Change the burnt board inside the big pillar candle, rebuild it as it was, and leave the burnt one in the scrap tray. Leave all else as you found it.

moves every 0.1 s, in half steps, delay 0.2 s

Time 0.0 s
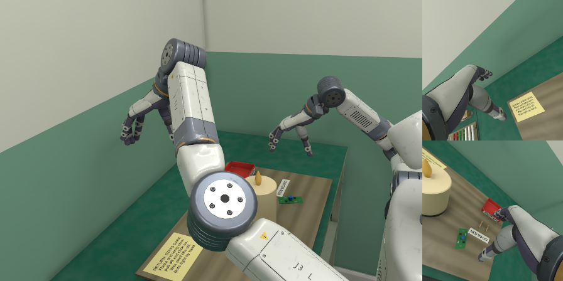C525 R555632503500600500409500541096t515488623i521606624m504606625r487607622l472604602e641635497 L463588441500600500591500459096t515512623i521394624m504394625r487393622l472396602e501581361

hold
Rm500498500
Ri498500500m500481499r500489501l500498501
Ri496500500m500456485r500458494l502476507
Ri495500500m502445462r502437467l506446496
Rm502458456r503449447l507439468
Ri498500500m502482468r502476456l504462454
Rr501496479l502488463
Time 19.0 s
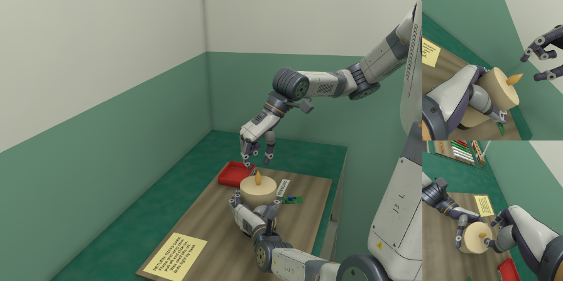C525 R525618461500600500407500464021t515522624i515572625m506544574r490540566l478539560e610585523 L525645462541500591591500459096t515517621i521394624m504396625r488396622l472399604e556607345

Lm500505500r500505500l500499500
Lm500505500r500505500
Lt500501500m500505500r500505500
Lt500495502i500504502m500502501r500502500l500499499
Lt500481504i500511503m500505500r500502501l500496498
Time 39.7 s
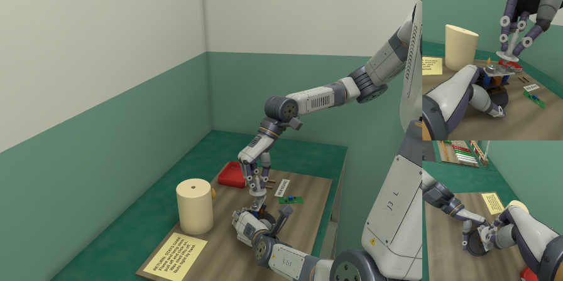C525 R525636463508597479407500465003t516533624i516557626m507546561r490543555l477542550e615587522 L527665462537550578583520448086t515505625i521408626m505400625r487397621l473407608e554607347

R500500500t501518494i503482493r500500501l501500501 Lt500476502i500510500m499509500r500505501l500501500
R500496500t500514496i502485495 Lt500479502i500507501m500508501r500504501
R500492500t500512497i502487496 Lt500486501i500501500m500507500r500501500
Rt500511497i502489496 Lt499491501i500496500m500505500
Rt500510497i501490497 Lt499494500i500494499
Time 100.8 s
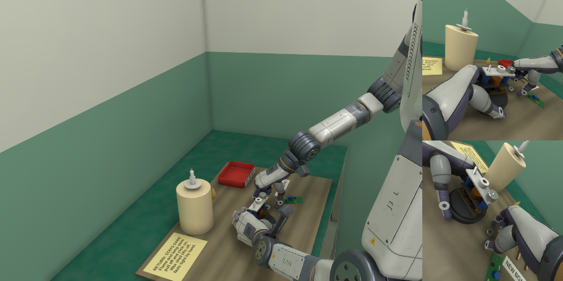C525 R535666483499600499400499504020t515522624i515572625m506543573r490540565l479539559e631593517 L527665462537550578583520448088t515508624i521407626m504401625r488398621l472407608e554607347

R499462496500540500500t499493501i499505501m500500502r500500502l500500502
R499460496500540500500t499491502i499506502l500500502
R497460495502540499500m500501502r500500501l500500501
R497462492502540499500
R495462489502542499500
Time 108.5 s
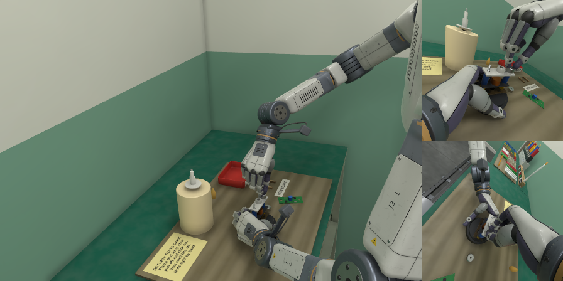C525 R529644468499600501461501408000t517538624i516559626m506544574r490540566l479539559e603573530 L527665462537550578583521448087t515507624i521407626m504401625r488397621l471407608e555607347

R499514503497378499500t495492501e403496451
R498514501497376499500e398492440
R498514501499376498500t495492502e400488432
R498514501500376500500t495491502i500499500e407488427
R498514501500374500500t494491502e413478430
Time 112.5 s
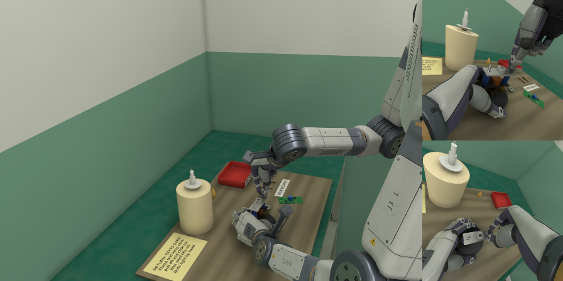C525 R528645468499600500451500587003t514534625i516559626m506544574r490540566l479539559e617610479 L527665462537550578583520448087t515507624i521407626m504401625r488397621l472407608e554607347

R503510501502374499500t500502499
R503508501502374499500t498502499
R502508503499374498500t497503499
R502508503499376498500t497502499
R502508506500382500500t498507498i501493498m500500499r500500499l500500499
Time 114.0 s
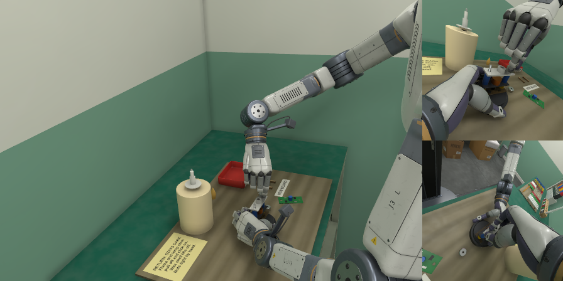C525 R530645468500600500519500402000t521536624i516558625m507544570r490541562l479540556e592575523 L527665462537550578583520448087t515506625i521407626m504400625r488397621l471407608e554607347

R493506497500374500500e397472434
R495508496499372498500
R495506496499380498500l500500499
R497496495499422498500e454480463
R497488495499464498500
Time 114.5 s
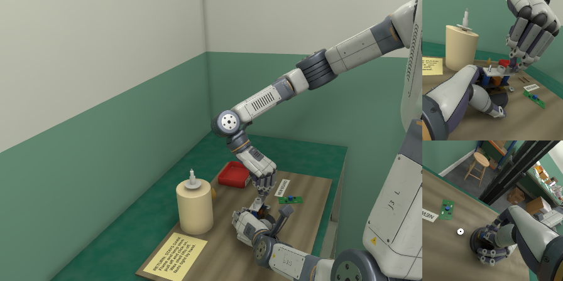C525 R529645469500600500594500466000t522537623i516559625m507544570r490541562l479540556e571570508 L526665462537550578583520448087t515506625i521407626m504400625r488397621l471407608e554607346

R499488496
Rr500500499
Rt499495502i499505502m500500502r500500502l500500503
R500500500
Rm500500502l500500502
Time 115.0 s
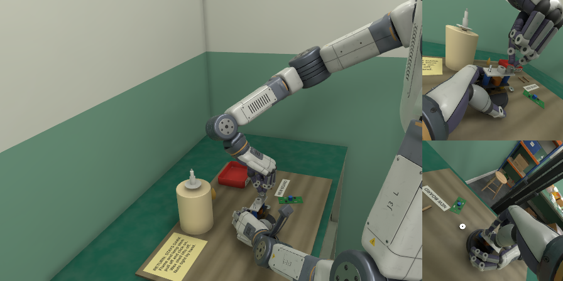C525 R529643468501600500598499481000t516540623i516555624m507544570r490541562l479540556e568568507 L527665462537550578583520448087t515506625i521407626m504401625r488397621l472407608e554607346

R498500501498524501500m500500502r500500502l500499501
R500500500498568501500m500500502
R501502502500606500500l500499501
R501500502500620500500m500500502r500499501e577520562
R499500503500622500500
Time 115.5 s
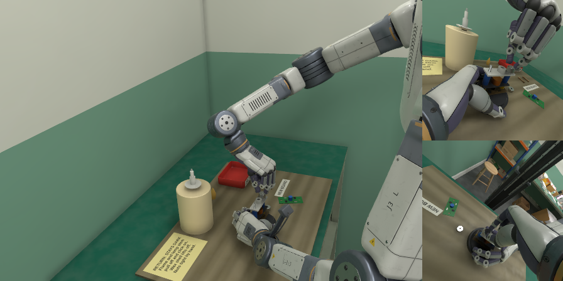C525 R529643468500600500584500446001t515535625i516559626m507544573r490541565l478539559e574570512 L527665462537550578583520447087t515506625i521407626m504401625r488397621l472407608e554607347

R498500501498624501500
R500500500498626501500e604512561
R501500502498626501500
R501498502498620501500
R502500499498612501500e590518525
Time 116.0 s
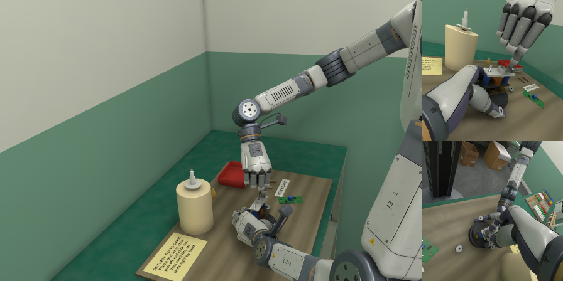C525 R528643468500600500496500400001t515535625i516559626m507544575r490540566l478539559e596573526 L527665462537550578583520447087t515506624i521407626m504401625r488397621l472407608e554607347

R499498496499604503500e590546496
R501500497499600503500e586562475
R502500499501600502500
R500500500501604502500
R498498497501614502500
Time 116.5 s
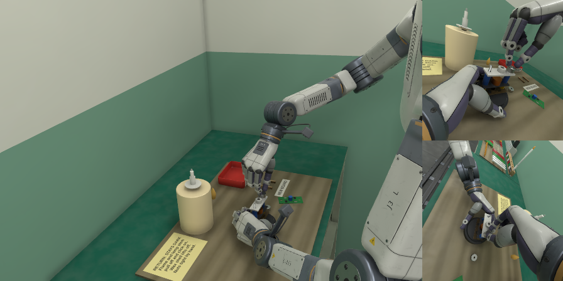C525 R529643468500600500420500440001t515535625i516559626m507544575r490540566l478539559e617583526 L527665462537550578583520447087t516506625i521407626m504401625r488397621l472407608e554607347

R497498499501622502500
R497498499501624502500
R498500501501624502500
R498500501503624501500
R500500500502626499500
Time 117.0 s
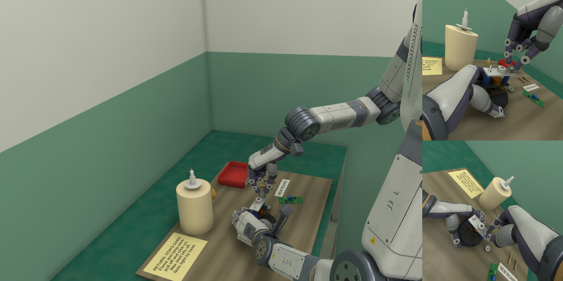C525 R528643468500600499406500534001t515535625i516559626m507544575r490540566l478539559e624603501 L527665462537550578583520447087t516506625i521407626m504401625r488397621l472407608e554607347

R499500498502624499500e443534358
R501506497502596499500
R499514498503550498500
R500516500502486499500
R501512502502428499500
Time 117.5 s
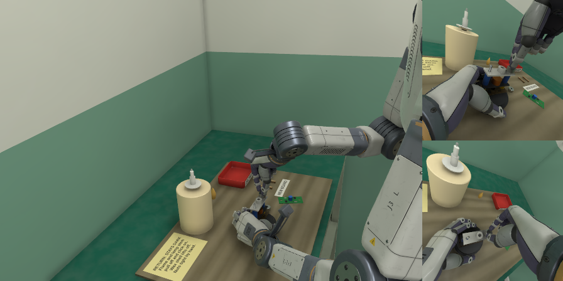C525 R528644468500600500463500593001t515535625i516559626m507544575r490540566l478539559e615611473 L527665462537550578583520448087t516506624i521407626m504401625r488397621l472407608e554607347

R504510502502390499500
R504508502502378499500
R502508503500376500500t498501499i500498499
R501508502499376498500
R502508503500376500500t495501499
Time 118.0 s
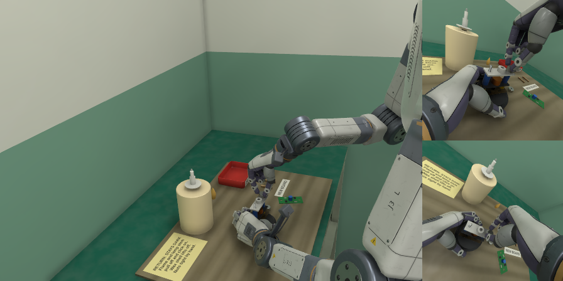C525 R528645468499600501408499538002t518534625i516560626m507544575r490540566l478539559e625605497 L527665462537550578583520448087t516506625i521407626m504401625r488397621l472407608e554607347

R503508505500376500500
R503506508500384500500t494501500i500499500
R499506510500392500500t493501500
R497506509500398500500
R496506508500398500500t492501500i500501500e417430538
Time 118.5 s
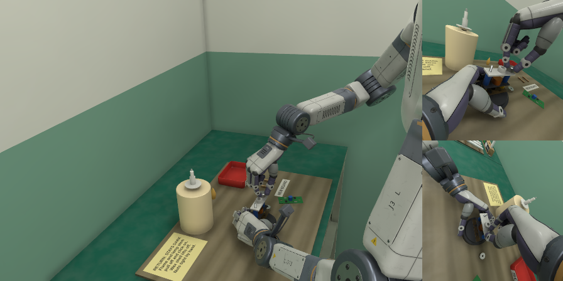C525 R529645467500600501417500444001t519535624i516558625m507544575r490540566l478539559e617585524 L527665462537550578583520448087t516506625i521407626m504401625r488397621l472408608e554607347

R494506506500394500500t491501499e410446516
R490506507498388501500e408468491 Lt498498500m500503501l501500500
R491508501497380499500t490502499 Lt498498500
R490506499497376499500t489503499
R492506496497374499500
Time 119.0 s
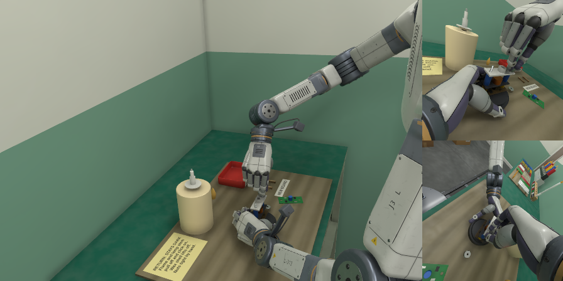C525 R530645469500600501492501400004t518533624i516559625m507544575r490540566l478539559e598574526 L527665462537550578583520448086t515505625i521407626m504400625r488397621l472408608e554607347

R492506496497374499500t490505499
R496506493497374499500t494507498i500498500e400482432
R497504495499372498500t498508498i500497500e409476431
R499500498500374500500t502507499 Lt500497500
R501490502500408500500t504505499i500496499
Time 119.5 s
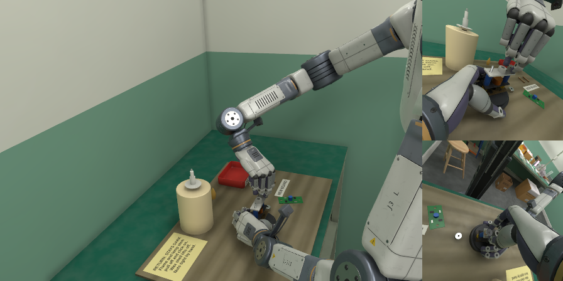C525 R528646468500600500582500443002t506535624i516560626m507544575r490540566l478539559e574571512 L526665462537550578583520448087t515506624i521407626m504400625r488397621l472408608e554607346

R501482502502454499500t505503500
R501482504t506501500
Rt505498501i500497499 Lt499498501
R500498500t504497501i500501500
Rt502496501
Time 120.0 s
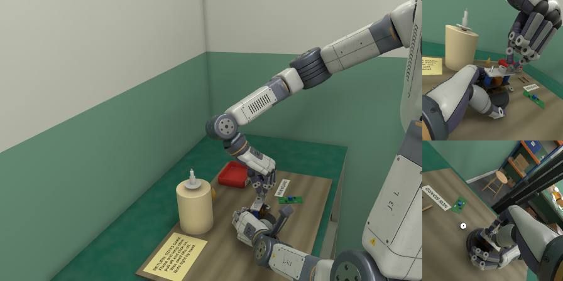C525 R528643469500600500598500481000t513539624i516557625m507544575r490540566l478539559e568568507 L527665462537550578583520448087t515506624i521407626m504400625r488397621l473408608e554607346

hold
hold
R500500500500546500500
R500500500498592501500e546514544
R501502504498620501500
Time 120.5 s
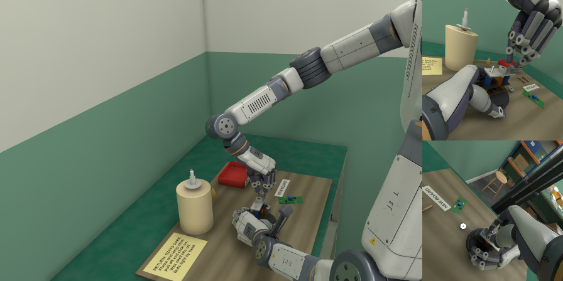C525 R528643468500600500596500473001t515535625i516558625m507544575r490540566l478539559e569569508 L527665462537550578583520448087t515506624i521407626m504400625r488397621l473408608e554607346

R501500504498624501500 Lt500496501
R501500502498624501500e593518566
R500498500498626501500
R501500502498624501500 Lt499495501i500501500
R499500503498622501500 Lt499493501i500502500m500504500r500502501
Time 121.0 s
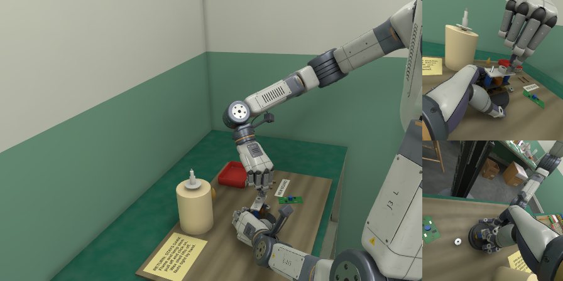C525 R528643469500600501527501404001t515535625i516558625m507544575r490540566l478539559e589573523 L527665462537550578583520447087t515506625i521407626m504400625r488397621l473408608e554607346

R501500502498618501500 Lt499492501
R499498498497614502500e595530510 Lt499494501
R501498497497608502500e594556484 Lt499496500i500499500r499500500
R500500500498604501500 Lt499497500
R501500502501602502500e569566455 Lm500503500
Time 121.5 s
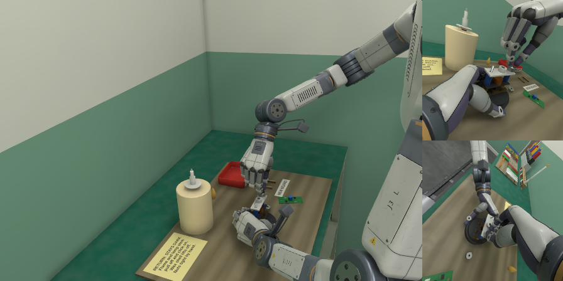C525 R529643469500600500436500423001t515535625i516558625m507544575r490540566l478539559e612579528 L527665462537550578583520448085t515505625i521409626m504400625r488397622l473408608e554607347

R498498501501606502500 Lt499497501i500499500r501501500
R497498499501614502500 Lr501500500
R497498502501620502500 Lt500497500
R498500501501624502500 Lt500497500r499500500
R499500503501626502500
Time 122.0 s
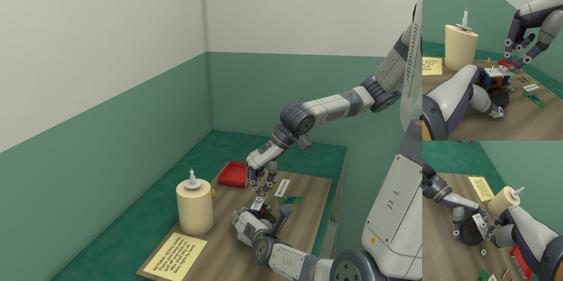C525 R528643469500600500400500504001t515535625i516558625m507544575r490540566l478539559e624597511 L527665462537550578583520447086t515505624i521408626m505400625r488397622l473408608e554607347

R499500503502626499500e466560357
R501500502502624499500 Lt500498501
R500502500502614499500
R501512497502574499500
R499518498503522498500
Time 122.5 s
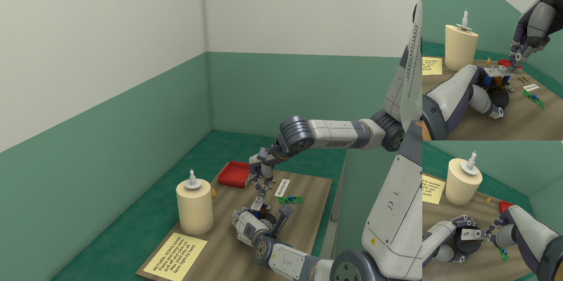C525 R528643470499600499451500587001t515535625i516558625m507544575r490540566l478539559e618611478 L527665462537550578583520448087t515506624i521408626m505401625r487397622l473408608e554607347

R501516502502456499500e524494551
R502510503502408499500e553486595
R504508502501380497500
R503508501501374497500 Lt499498500
R503508501500374500500t497502499
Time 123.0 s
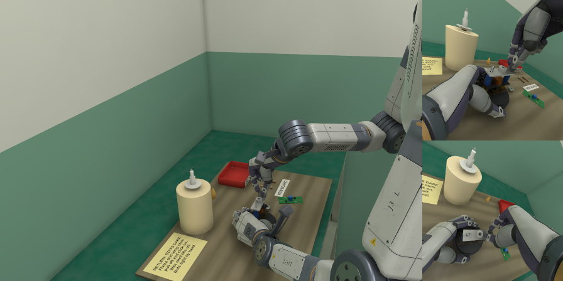C525 R528645469500600501424499565003t517534625i516559625m507544575r490540566l478539559e622608487 L527665462537550578583520448086t515506625i521408626m505400625r487397622l473408608e554607347

R502508503500376500500e506422644
R503508505500378500500t496502499
R502508506499382498500
R500506507497390499500t495502500
R497506509498396501500
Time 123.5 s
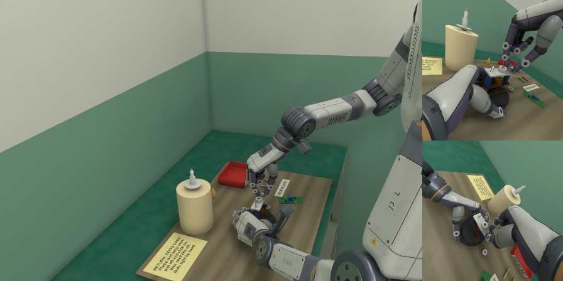C525 R529645468500600501405500468002t517535624i516559626m507544575r490540566l478539559e622591519 L527665462537550578583520448086t515505624i521408626m504400625r487397622l473408608e554607347

R497506509498402501500t494502500
R496506508500402500500e434468509 Lr501500500
R494508506500400500500t493503499
R492508503498390501500t493503499i500498500
R491508501497382499500t492503499
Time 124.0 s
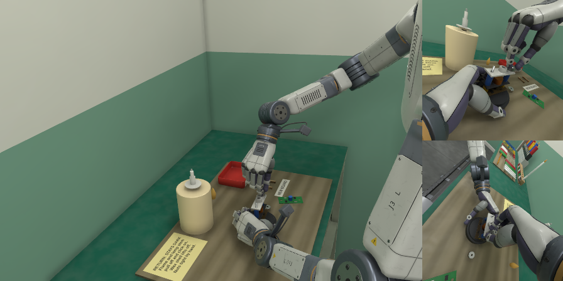C525 R529645470500600501461501408002t517534625i516559626m507544575r490540566l478539559e607578527 L527665462537550578583520448086t515505624i521408626m504400625r487397621l473408608e554607347

R492508498497376499500
R492506498498374501500t491503499 Lt500499500r500501500
R492508496498372501500e393480439
R493506493499380498500t491504498e398468440 Li500499500
R493496493499420498500t491504498i500497499
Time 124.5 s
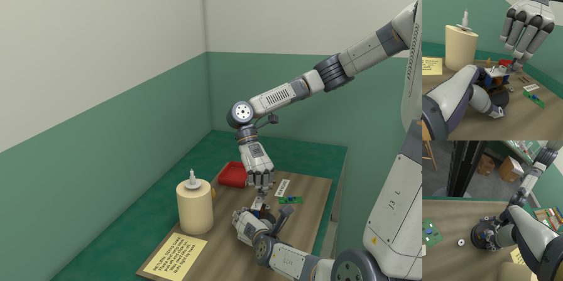C525 R529645471499600500557500418003t517534625i516560626m507544575r490540566l478539559e584575517 L527665462537550578583520448086t515505624i521408626m504400625r487397621l473408608e554607346

R495488492
R496490493
R500494500500498500500t502500500
R501498502t506498501i500501500 Lr500501500
Rt507497501
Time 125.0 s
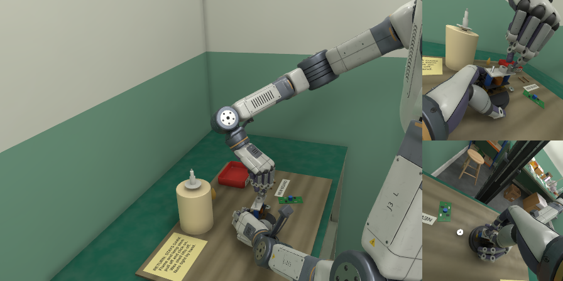C525 R528643469500600500582500443000t508538623i516557625m507544575r490540566l478539559e575571512 L527665462537550578583520448087t515506624i521407626m505400625r487397621l473408608e554607346

Rt504498501i500502500
R499500498500524500500
R500500500500568500500
R501502502500606500500
R502500503498622501500e597516561
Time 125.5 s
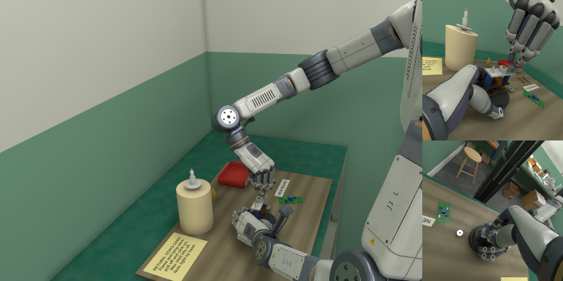C525 R528643469500600500570500429001t515535624i516559625m507544575r490540566l478539559e579572515 L527665462537550578583520448087t515506624i521407626m505401625r487397621l473408608e554607347

R501500502498622501500
R500500500498622501500
R501500497498620501500
R501498497498612501500e594518522
R500498500498606501500e588534502
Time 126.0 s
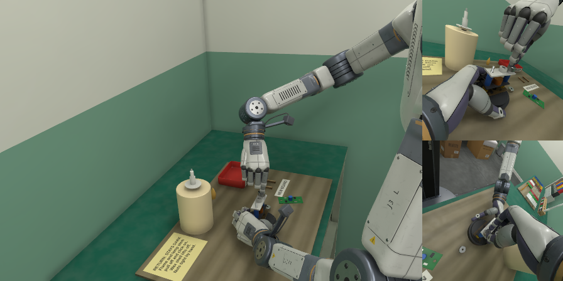C525 R528643470500600501477501403001t515535624i516559625m507544575r490540566l478539559e602576527 L527665462537550578583520447087t515506624i521407626m505401625r487397621l473408608e554607347

R500500500499602503500
R500500500501600502500
R501500497501602502500
R499500498501610502500
R499500498501616502500
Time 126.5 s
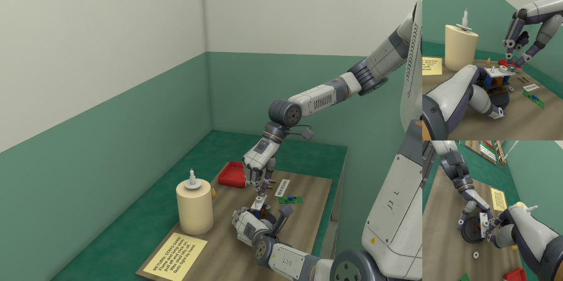C525 R528643470501600500410501455001t515535624i516559625m507544575r490540566l478539559e619585524 L527665462537550578583520447087t515506624i521407626m505401625r487397621l473408608e554607347

R497500499501620502500
R498500501501624502500
R498500501502624499500
R500500500502624499500
R499500498502624499500e443538358
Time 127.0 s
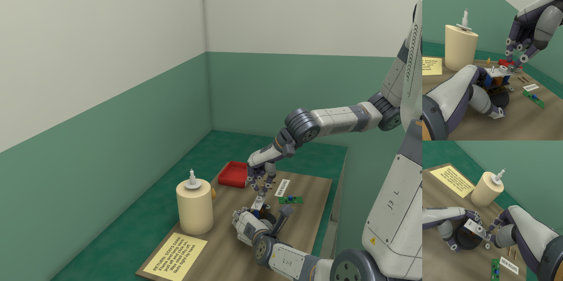C525 R528643470499600499414500552001t515535624i516559625m507544575r490540566l478539559e623605496 L527665462537550578583520447087t515506624i521407626m505401625r487397621l473408608e554607347

R501506497502600499500
R501516497503554498500
R502518499503492498500
R503512501502434499500
R504510502501394497500
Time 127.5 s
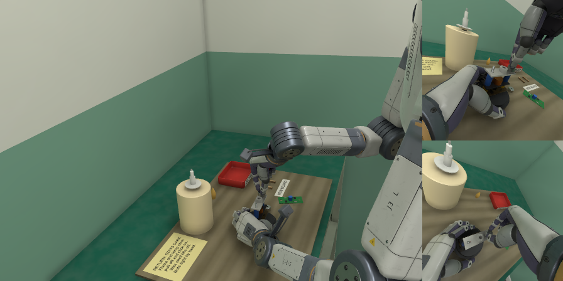C525 R528644470499600501460499592001t515535624i516559625m507544575r490540566l478539559e615611475 L527665462537550578583520448087t515506624i521407626m505401625r487397621l473408608e554607347

R502510503501378497500 Lt501498501r500501500
R502508503499376498500
R502508503500374500500i500499500
R502508503500376500500t496501500 Lt500497500m499503500
R503508505500378500500
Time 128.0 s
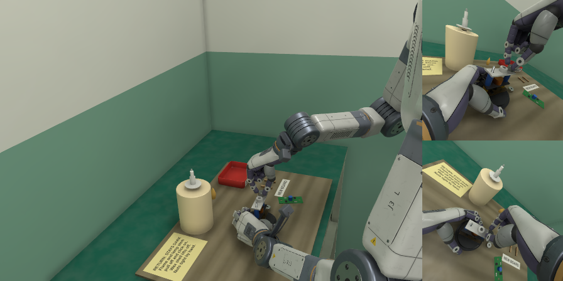C525 R528645469500600500402500520002t518534624i516559625m507544575r490540566l478539559e625601504 L527665462537550578583520448087t516506624i521407626m505401625r487398621l473408608e554607347

R500508507500384500500t495501500i500499500 Lt499498500r501501500
R498506508500392500500t494501500e439406586
R497506509500400500500
R495508511500404500500t493501499e425432539
R496508508498404501500t492501499e424454516
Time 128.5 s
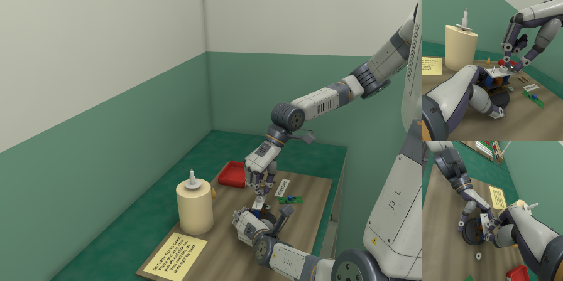C525 R529645469500600501426501433001t518535625i516558625m507544575r490540566l478539559e614581527 L527665462537550578583520448086t516505624i521407626m504400625r487398621l473408608e555607347

R493506507498400501500t491501499
R492506503497390499500 Lr500502501
R491508501497382499500t490502499
R492506498497374499500t490503499
R492506496498374501500t490504499 Lr501501500
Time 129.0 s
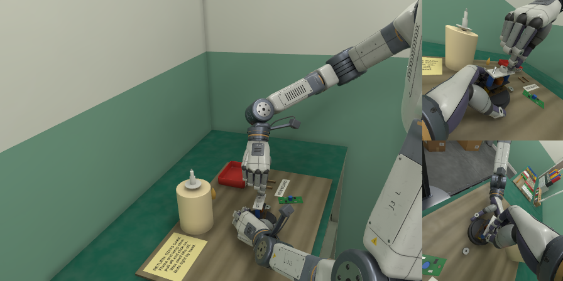C525 R529645470500600501503501400003t517533625i516559626m507544575r490540566l478539559e595574526 L527665462537550578583520448086t515505624i521407626m504400625r487398621l473408608e554607347

R491506494498374501500e396482432
R493508493497376499500e403478429
R496508493499374498500t494506498e413478430
R498502494499386498500t498507498e434482443
R499488498501428497500t502507498i500496499 Lm500503501r500501500
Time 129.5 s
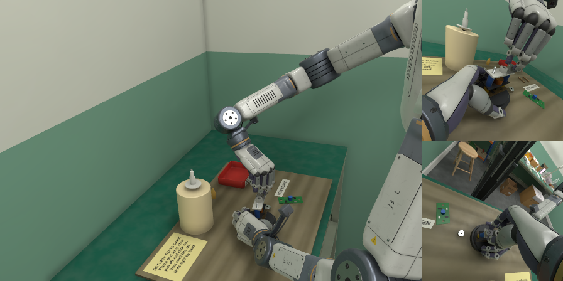C525 R528645470500600500588500452005t507532625i516561626m507544575r490540566l478539559e573570511 L526665462537550578583520448086t515505624i521407626m504400625r488398621l473408608e555607347

R501480502t504505499
R501484504500496500500t505503500i500496499
Rt506498501
Rt505496501i500501500
Rt503496501
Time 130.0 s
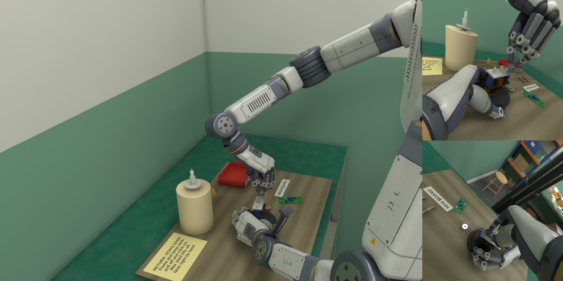C525 R528643470500600500598500481000t512539623i516557625m507544575r490540566l478539559e568567508 L527665462537550578583520448087t515505624i521407626m504400625r488398621l473408608e554607346

hold
hold
R500500500500546500500
R500502500500592500500
R499502503500620500500e570520559
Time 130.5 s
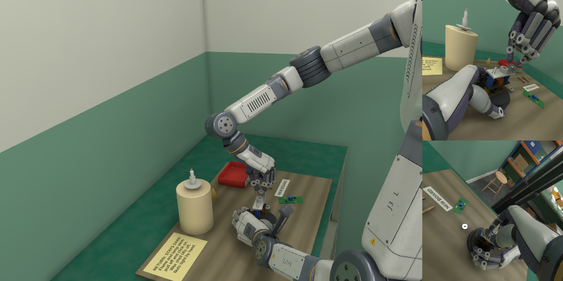C525 R528642470500600500596500473001t515535624i516558625m507544575r490540566l478539559e569568508 L527665462537550578583520448087t515506624i521407626m504400625r488398621l473408608e554607346

R502500503500622500500
R501498502498624501500 Lr500502501
R501500502498624501500
R498500501498624501500e604506556
R498500501498622501500 Lr500501500
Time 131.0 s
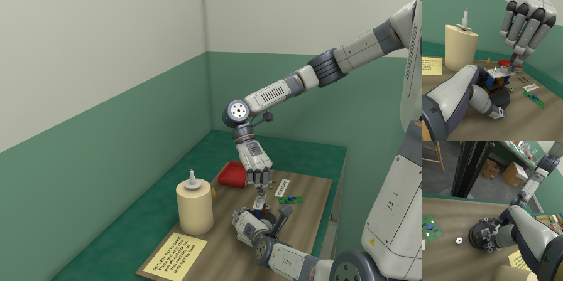C525 R528643470500600500527500404001t515535624i516558625m507544575r490540566l478539559e589573523 L527665462537550578583520448087t515506624i521407626m504401625r488398621l473408608e554607346

R500500500498618501500e592504535
R502500499498612501500e595534510
R501498497499608503500e600568477
R499498498499606503500e598592445
R498500501501610502500
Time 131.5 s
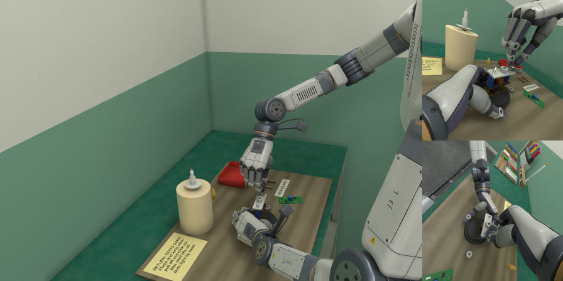C525 R528643470501600500436500424001t515535624i516558625m507544575r490540566l478539559e612579528 L527665462537550578583520448087t515506624i521407626m504401625r488399621l473408608e554607347

R498500501501618502500e567592408
R497498502501622502500
R498498501501624502500
R497500502503626501500
R498500501503626501500
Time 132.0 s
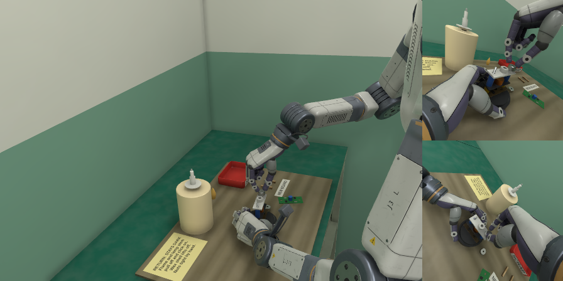C525 R528643470500600499401500510001t515535624i516558625m507544575r490540566l478539559e627601505 L527665462537550578583520447087t515506624i521407626m504401625r488399621l473408608e554607346

R498500501502626499500e456544364
R500500500502624499500
R498502501504602499500e440512401
R499512498502560499500
R500516500502502499500
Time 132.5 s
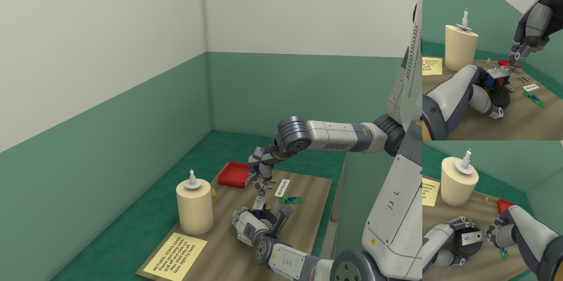C525 R528643470500600499455500589001t515535624i516558625m507544575r490540566l478539559e618611473 L527665462537550578583520448087t515506624i521407626m504401625r488399621l473408608e554607347

R501514502502438499500e541498552
R504510502502396499500e561488601
R504508502502378499500e559472631
R502508503500374500500e542452647
R502508503500376500500t497501500e521436649
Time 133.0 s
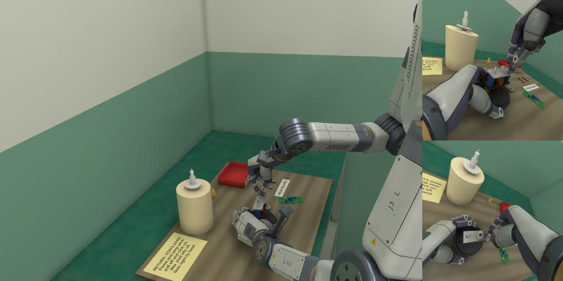C525 R528644470500600501420499559002t517535624i516559625m507544575r490540566l478539559e624609487 L527665462537550578583520448087t515506624i521407626m504401625r488399621l473408608e554607347

R502506503500376500500t496501500
R503508505500378500500t495501500
R500508507499382498500t494500500
R499506510500390500500
R497504509498394501500t493499500
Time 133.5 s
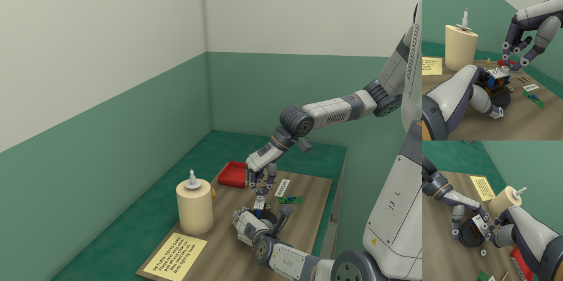C525 R528645469500600501407500463000t518536624i516559625m507544575r490540566l478539559e622591519 L527665462537550578583520448086t516506624i521407626m504401625r488399621l473408608e554607347

R496506508498396501500t492500500e435454528
R496506505497396499500e428474504
R498508501499390498500t487501499
R501510497499382498500t485502499
R503512493497374499500t484502499i501494499
